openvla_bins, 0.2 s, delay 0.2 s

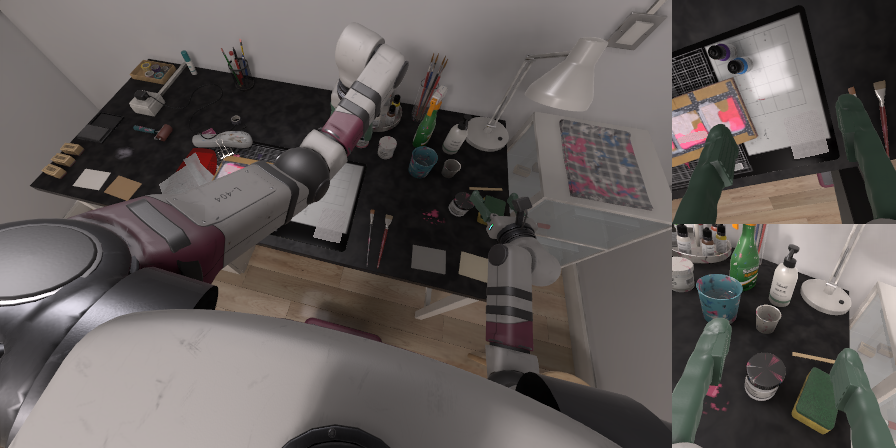R 403 -63 650, 8 -70 71, 100 7 -4, 79. L 36 -238 637, -1 27 96, 96 29 -7, 78. Camera 758, 0 -44 -90

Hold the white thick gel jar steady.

128 128 128 128 128 128 201 131 133 123 122 130 133 199
